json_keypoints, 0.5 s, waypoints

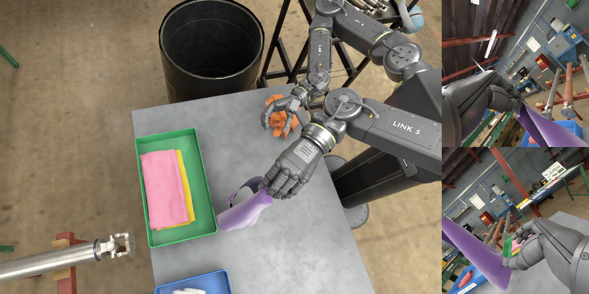R 470 -130 1070, 46 87 -17, 88 -47 0, 38, tips 12 14 105, 18 65 105, 3 65 105, -11 65 102, -23 67 92. L 609 76 1286, 54 37 -75, -63 -42 -66, 0, tips 13 -36 105, 20 -41 105, 2 -39 105, -11 -38 102, -24 -40 92. Base. Camera 751 173 1809, -14 -35 -93, -97 23 6
{"right": {"points": [414.6, -234.3, 1090.8, 444.0, -116.2, 1069.9, 495.6, -143.5, 1069.7], "thumb": [12.3, 13.8, 104.7], "index": [17.7, 64.9, 105.0], "middle": [3.4, 64.9, 105.1], "ring": [-10.7, 65.3, 102.2], "little": [-23.2, 66.6, 91.5]}, "left": {"points": [543.4, 31.8, 1376.8, 602.4, 71.9, 1279.8, 614.9, 80.3, 1292.9], "thumb": [12.7, -36.0, 104.5], "index": [20.2, -40.8, 105.1], "middle": [2.0, -38.8, 105.5], "ring": [-10.8, -38.4, 102.4], "little": [-23.6, -40.3, 92.0]}, "base": [0.0, 0.0, 0.000]}

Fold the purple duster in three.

{"right": {"points": [414.7, -233.8, 1090.8, 444.0, -115.7, 1069.8, 495.6, -142.9, 1069.7], "thumb": [12.3, 13.9, 104.7], "index": [17.2, 64.4, 105.3], "middle": [3.2, 65.1, 105.1], "ring": [-10.6, 65.5, 102.2], "little": [-23.8, 66.0, 92.0]}, "left": {"points": [543.6, 32.7, 1376.6, 602.6, 72.7, 1279.5, 615.1, 81.1, 1292.6], "thumb": [14.4, -53.3, 97.6], "index": [16.8, -30.7, 100.7], "middle": [3.5, -33.3, 102.6], "ring": [-10.8, -38.3, 102.4], "little": [-23.5, -40.2, 92.0]}, "base": [0.1, -0.1, 0.000]}
